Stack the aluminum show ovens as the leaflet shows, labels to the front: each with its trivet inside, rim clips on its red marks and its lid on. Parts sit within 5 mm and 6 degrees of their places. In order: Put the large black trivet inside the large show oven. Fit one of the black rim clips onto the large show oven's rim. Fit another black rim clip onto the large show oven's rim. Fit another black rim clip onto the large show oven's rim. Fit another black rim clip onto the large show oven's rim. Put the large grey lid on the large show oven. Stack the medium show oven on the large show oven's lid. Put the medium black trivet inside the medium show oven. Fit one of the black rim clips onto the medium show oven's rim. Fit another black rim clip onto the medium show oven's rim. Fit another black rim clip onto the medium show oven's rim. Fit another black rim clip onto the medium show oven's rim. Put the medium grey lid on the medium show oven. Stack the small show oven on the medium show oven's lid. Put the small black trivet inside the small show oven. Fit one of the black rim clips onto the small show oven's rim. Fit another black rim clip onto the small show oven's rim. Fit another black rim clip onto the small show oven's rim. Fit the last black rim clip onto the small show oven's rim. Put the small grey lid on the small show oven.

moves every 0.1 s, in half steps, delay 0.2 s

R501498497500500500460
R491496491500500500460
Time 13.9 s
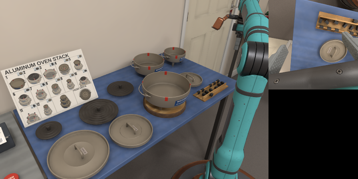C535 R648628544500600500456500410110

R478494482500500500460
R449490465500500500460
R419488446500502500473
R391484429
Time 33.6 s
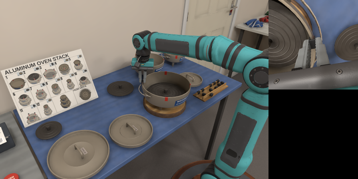C535 R509658495500600500401500511012

hold
hold
hold
R501498497
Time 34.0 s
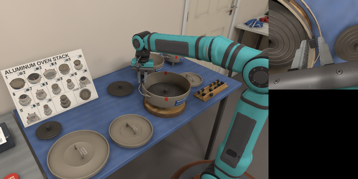C535 R509659495500600500401500511021

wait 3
R504480498
R510464502500502500500
R541450511500508500500
R579450523500516500500
R618460535500524500500
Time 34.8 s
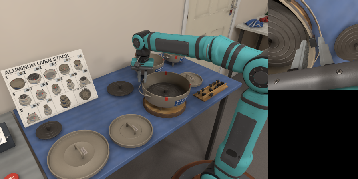C535 R509657495500600500401500511021

R640472544500528500500
R653488546502530499500
R658498548502530499500
R660508547501532497500
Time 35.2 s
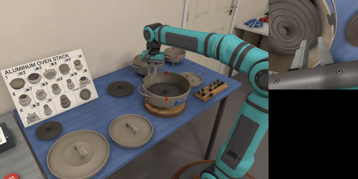C535 R525650501499600500402499522021

R658514548501532497500
R658524548501532497500
R657532546501532497500
R656540547501532497500
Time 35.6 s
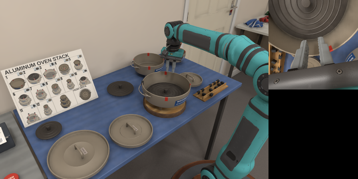C535 R551650509499600500408499539021

R653548546501532497500
R650556545501530497500
R649562544501530497500
R647568543501530497500
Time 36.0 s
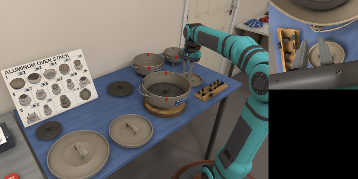C535 R576656517499600500417499556021

R642572543501532497500
R634574540501530497500
R618572535501526497500
R586566524501518497500
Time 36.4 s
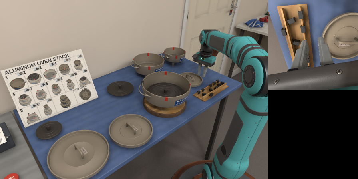C535 R600667525499600500428499570021

R554554513
R525534505501504497500
hold
R504504498
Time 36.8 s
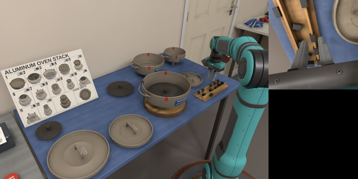C535 R616679530499600500437500578021

hold
hold
hold
R499512498
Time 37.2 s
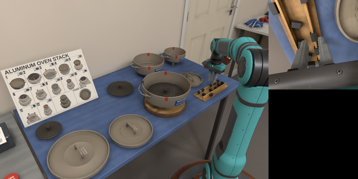C535 R618681531500600500438500578021

R499524498500498500500
R499532498
R499528498
R499520498
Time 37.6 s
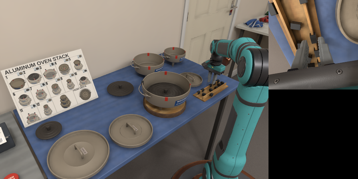C535 R617684531500600500437500578021

R501514497
hold
R501502497
hold
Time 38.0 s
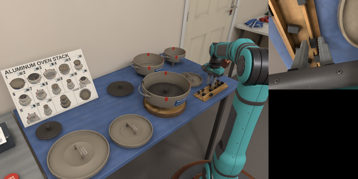C535 R617687531500600500437500578021

R501498497500500500479
hold
hold
hold
hold
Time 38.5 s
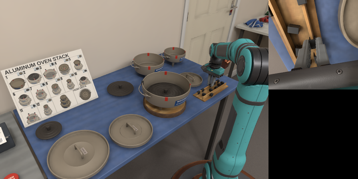C535 R617688531500600500437500578012

hold
R499480498
R495460498
R466434495501510502500
R434420493501520502500
R396414489501534502500
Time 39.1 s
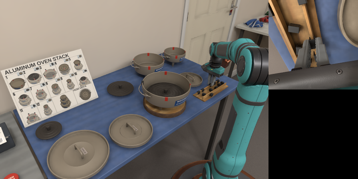C535 R617686531500600500437500578012

R370416487500540500500
R356420485498546501500
R352424485499546503500
R351424483499548503500
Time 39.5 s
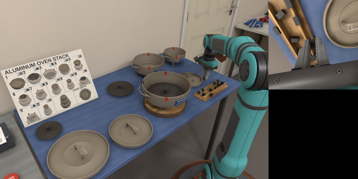C535 R603672529500600501450500587012

R349426484499548503500
R346428483499548503500
R347434485499546503500
R352444485499544503500
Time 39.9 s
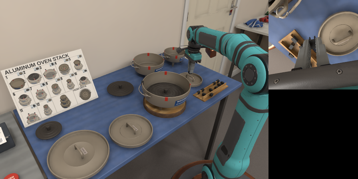C535 R578660527501600500476500597012

R362458484501542502500
R395484488501532502500
R433508491499520503500
R469516496
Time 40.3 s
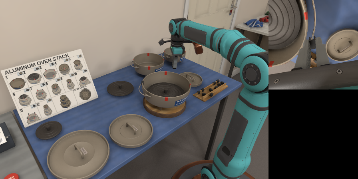C535 R553650525501600500502500600012

R487510497498504501500
hold
hold
hold
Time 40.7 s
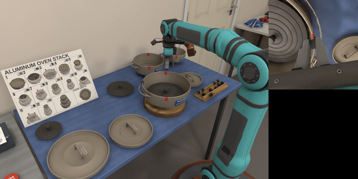C535 R545652524500600500510500599012

hold
R502512499
R502526499
R502534499
R501532497
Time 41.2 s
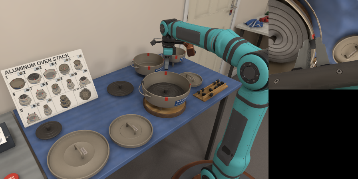C535 R544652524500600500511500599012

R501522497
R501514497503500501500
R500506500
R501502497501500502510
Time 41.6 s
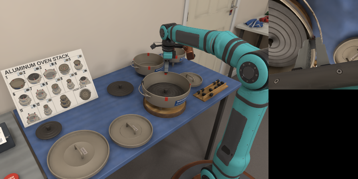C535 R545658524500600500511500599012

R501500497500500500509
hold
hold
hold
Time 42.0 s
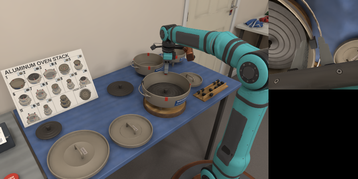C535 R544659524500600500511500599021

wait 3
R501496497
hold
hold
R501482497
R506468495
R534458487500506500500
R568462479500512500500
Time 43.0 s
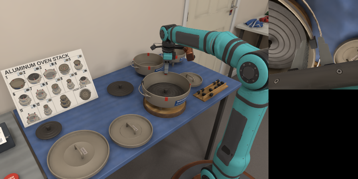C535 R545659524500600500511500599021

R606474469500520500500
R629486462500524500500
R643496460500528500500
R647506458500530500500
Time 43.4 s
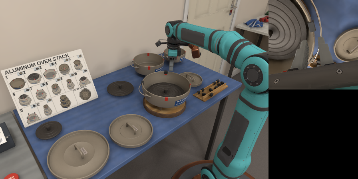C535 R553653521500600500516500599021

R643526460499532498500
R635550461501532497500
R621582464501532497500
R606602469501532497500
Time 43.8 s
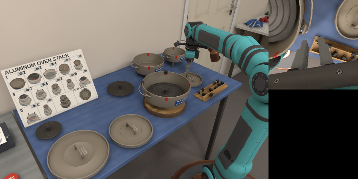C535 R577654515499600500533500595021

R584612476499530498500
R564608481499526498500
R542588486
R524566490501510497500
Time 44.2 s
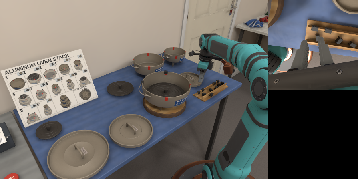C535 R595669510499600500549500587021

R511536495
hold
hold
hold
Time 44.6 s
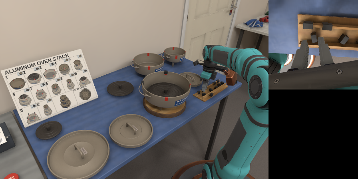C535 R601682509500600500556500583021

R500512500500498500500
R500524500498494501500
R500534500
R502530499
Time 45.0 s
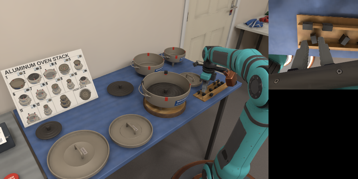C535 R601683509500600500556500583021

R501522497
R501514497
hold
hold
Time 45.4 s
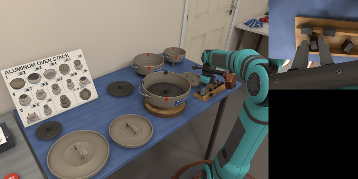C535 R601688509500600499554501584021

hold
R502498499502500499479
hold
hold
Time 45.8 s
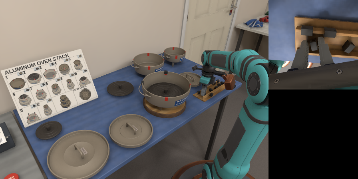C535 R601689509500600499554501584021

hold
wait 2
R501478497
R497456495
R487420487500496500500
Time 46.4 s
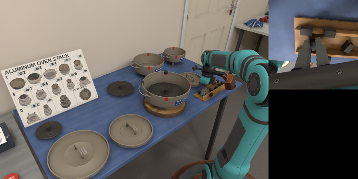C535 R601689509500600500554500584012

R472392476500490500500
R452372462500484500500
R434364448500478500500
R416372435498476501500
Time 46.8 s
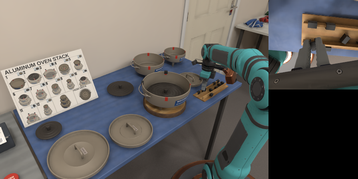C535 R598676507501600500551500586012

R402386426499474503500
R390410414499474503500
R380434408499474503500
R375462402499476503500
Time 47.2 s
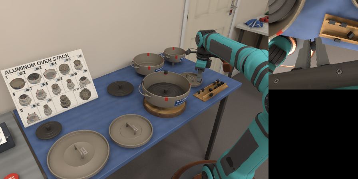C535 R584655496501600500540499592012

R374482404499476503500
R376494405499478503500
R377498407497478504500
R380500408497480504500
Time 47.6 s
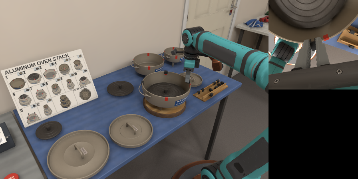C535 R563649481501600501526499596012

R382502412497480504500
R399508423499482503500
R427518445
R459522467498492501500
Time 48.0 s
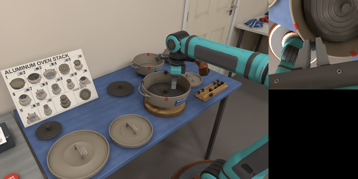C535 R544649466501600501515499599012

hold
hold
hold
hold
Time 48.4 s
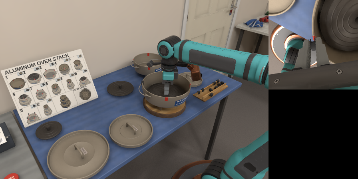C535 R536652460501600500511500599012

hold
hold
R500500500
R501500502
hold
R503500501
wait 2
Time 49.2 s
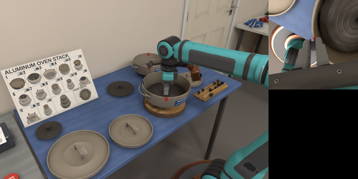C535 R536652460501600500510500599012

R502512499
R502524499501500502500
R502532499
R502530499
R502522499
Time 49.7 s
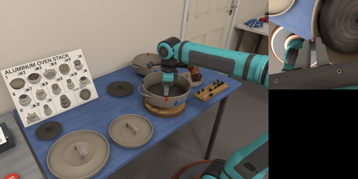C535 R536654460500600500510500599012

R502516499
hold
R502502499498502501510
R502498499498502501509
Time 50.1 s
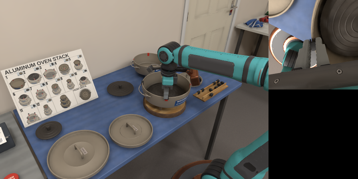C535 R536659460500600501510499599012

R502498499
R502498499500500500500
hold
hold
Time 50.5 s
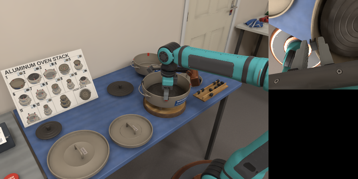C535 R537659460500600500511500599021

R502480499
R509464504500498500500
R535458529500488500500
R567466558500480500500
R595480582500472500500
R609490593502468499500
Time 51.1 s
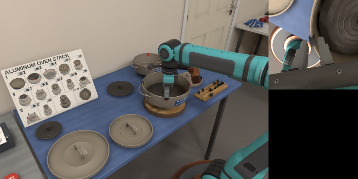C535 R537656461500600500511500599021

R615496596502466499500
R617498600502466499500
R621502603502466499500
R625506607503464496500
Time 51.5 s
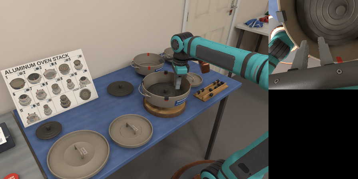C535 R554652476499600499492501600021

R628518608503462496500
R628534608503460496500
R624556604502458499500
R616578598502458499500
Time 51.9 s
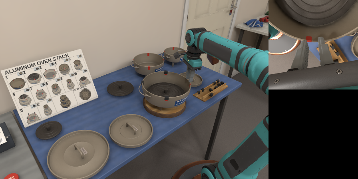C535 R571653491499600499474500597021

R604596587504458498500
R589606574503462496500
R568600555503470496500
R544584534501480497500
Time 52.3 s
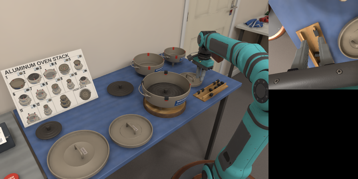C535 R590663509498600499452500588021

R523556515
R509530504502496499500
hold
hold
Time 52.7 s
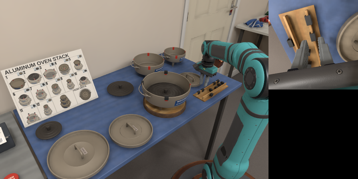C535 R601680518500600499437500578021

hold
R501498497
hold
hold
R500498496
R500496496
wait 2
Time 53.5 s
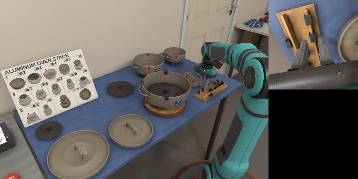C535 R602681518500600500437500578021

hold
R501512497500498500500
R503524496
R503532496
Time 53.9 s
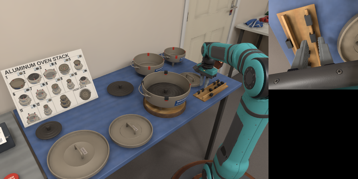C535 R602681518500600500437500578021

R502528499
R501520497
R501514497
R501506497
